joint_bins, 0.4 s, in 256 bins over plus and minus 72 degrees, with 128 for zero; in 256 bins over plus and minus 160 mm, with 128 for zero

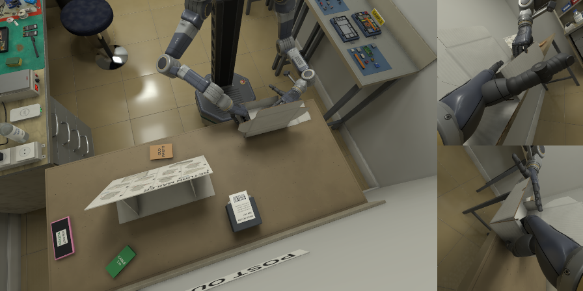R joints 47 59 -71 83 81 -67 -74, 563 -151 19, 42 -1 -91, 0 100 -1, 3, tips 15 45 122, 21 63 124, 4 64 124, -12 64 120, -27 64 109. L joints 32 23 -36 81 81 -61 -67, 548 58 -3, 29 -55 -78, -42 66 -62, 96, tips 123 -11 37, 34 -146 93, 6 -156 99, -23 -148 93, -50 -124 82. Torso joints 528. Base. Camera 986 -416 983, -33 13 -94, 29 96 3

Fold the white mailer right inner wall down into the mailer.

128 128 128 128 128 128 128 0 128 128 128 128 128 128 128 128 128 128 128 128 128 128 128 134 129 129 142 124 120 136 255 128 128 128 129 128 127 128 128 128 128 128 128 129 128 128 128 128 128 128
